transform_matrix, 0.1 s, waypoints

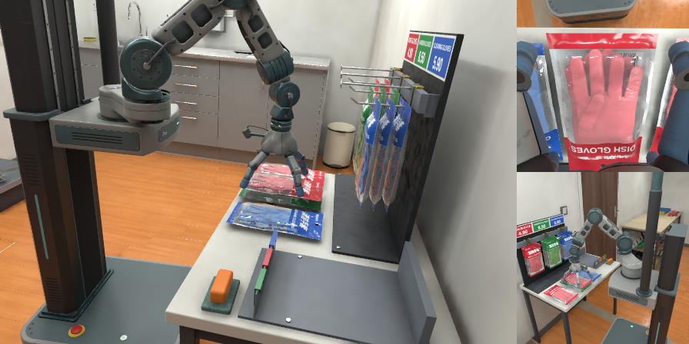R 497 26 49, 0 0 -100, 77 64 0, 160, tips 0 -112 145, 112 0 145, 0 111 146, -112 0 145. Base. Camera 525 -979 489, -8 92 -38, 99 11 7
matrix: -0.640 0.769 0.000 0.497 0.769 0.640 0.001 0.026 0.000 0.001 -1.000 0.049; gripper: 0.160; thumb: 0.000 -0.112 0.145; index: 0.112 0.000 0.145; middle: 0.000 0.111 0.146; ring: -0.112 0.000 0.145
base: 0.000 0.000 0.000

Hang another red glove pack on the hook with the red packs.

matrix: -0.639 0.769 0.012 0.497 0.769 0.639 0.000 0.026 -0.008 0.009 -1.000 0.033; thumb: 0.000 -0.113 0.145; index: 0.113 0.000 0.145; middle: 0.000 0.112 0.145; ring: -0.113 0.000 0.145
